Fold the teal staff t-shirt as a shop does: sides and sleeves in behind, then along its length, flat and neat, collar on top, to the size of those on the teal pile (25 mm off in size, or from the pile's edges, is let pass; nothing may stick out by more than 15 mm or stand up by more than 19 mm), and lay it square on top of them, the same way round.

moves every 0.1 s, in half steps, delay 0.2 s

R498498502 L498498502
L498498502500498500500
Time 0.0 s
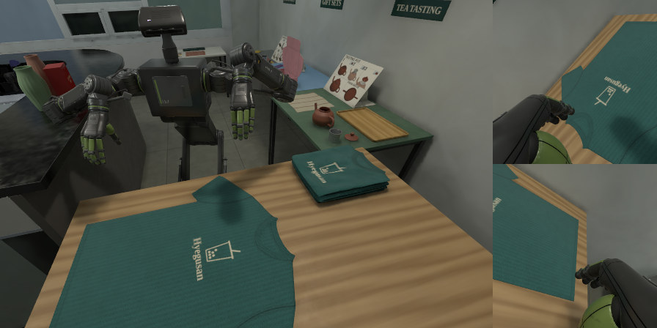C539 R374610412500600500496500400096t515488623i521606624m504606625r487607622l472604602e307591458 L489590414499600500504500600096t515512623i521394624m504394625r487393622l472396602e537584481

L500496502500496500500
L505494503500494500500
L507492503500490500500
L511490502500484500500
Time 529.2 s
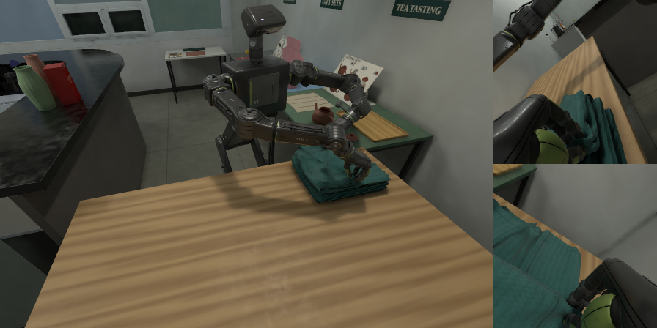C539 R599644412509600501599491508002t513534625i520551626m504551626r487547622l472549610e497591424 L585644465472595486585531543001t514461624i521444625m503446626r487451622l472450609e635604552

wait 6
R496496501 L496494501
R496492501t504521493i500490496m500497497r499505501l499505500 L496492501t503484494i499507497m501505497r500496501l499495501
R498490500t502505498i501506500m500509500r500513501l499512501 L496490503t501501498i500496499m501494498r500489500l499489501
R498490500t502493500i500514501m500513500r499520500l499519500 L498492502t501512500i500488500m501490498r500486500l500483500
Rt501490500i499516500m500512499r500515499l501516500 L498494500t501515501i500488500m500488499r500485500
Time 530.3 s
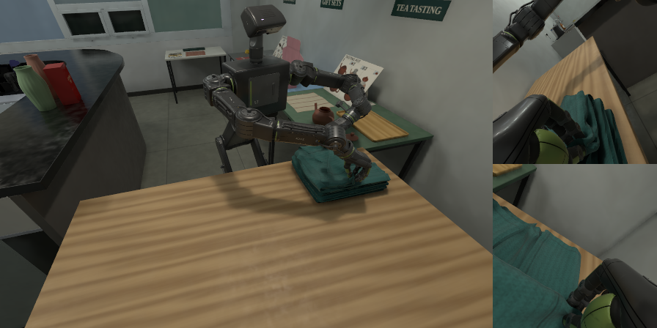C539 R599643412509600501599491508003t514534625i521552626m504553626r487550622l472552610e497591423 L585643465472595486585531543001t514461624i521444625m503445626r487449622l472447609e635604552

Rt501488501i499514499m500510499r501510499l501509499 Lt500514501i500491500m500490500r501491500
Rt500495500i500506499m500505499l501504499 Lt500506501m500495501r500494500l501495500
Rt500499500i501501499m500502500 Lt500501500i500500501
Lr500499500
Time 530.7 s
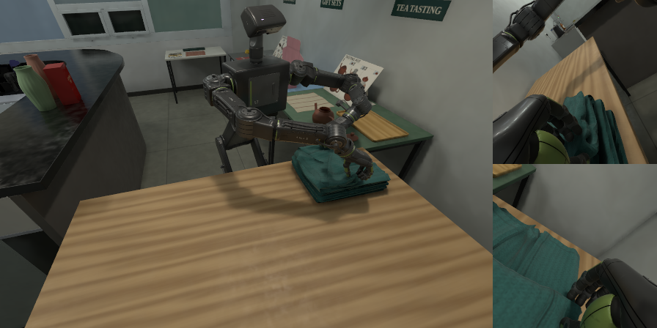C539 R599642412509600501599491508029t515525625i520569626m504568625r487568622l472569609e497591423 L585642465472595486585531543029t515475624i521431625m504432625r488433622l472432609e635604552

Rt500501500i500499500 Li500501500m500501500l500499500
hold
hold
R496498501
hold
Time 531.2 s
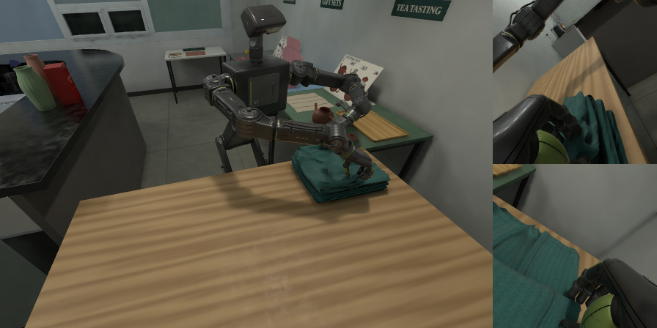C539 R599642411509600501599491508028t515525624i521568625m504568625r488569621l472571609e497591423 L585642465472595486585531543028t515475624i521432625m504432625r488431622l473429609e635604552

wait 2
R494478503 L500490502
R494460501 L503480504502500498500
R490452502e497468496 L503474504503500495500e501496496
R486454502 L501472504503498493500e504484497
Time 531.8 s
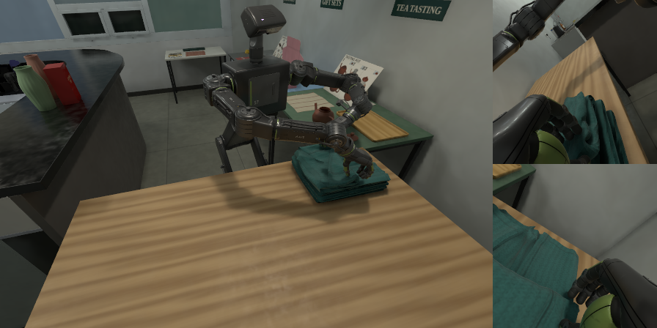C539 R598638411509600501599491508028t515525624i521568625m504568625r488569621l472571609e496589423 L586640465473595487585530543028t515475624i521432625m504432625r488431622l473429609e635603552

R473456499500502502500 L500470502503498493500
R459462495 L498468500503496493500
R441464490501502504500 L492468499504496491500
R429468488499504506500 L490466500506496489500
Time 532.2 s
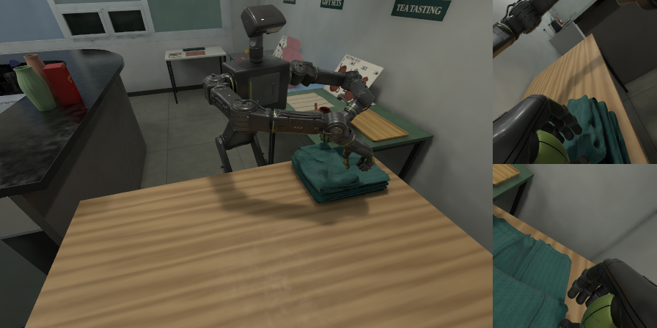C539 R593629411508600500599492507028t515525624i521568625m504568625r488569621l472571609e491582420 L587634465478597488586525545028t515475624i521432625m504432625r488431622l473429609e636600551

R427472487499504506500 L486466499506492489500
R427478489501504506500 L483468497506490487500
R431480490501504506500e448476491 L481470497506490487500
R435482491499504508500e450478495 L479474498508490488500
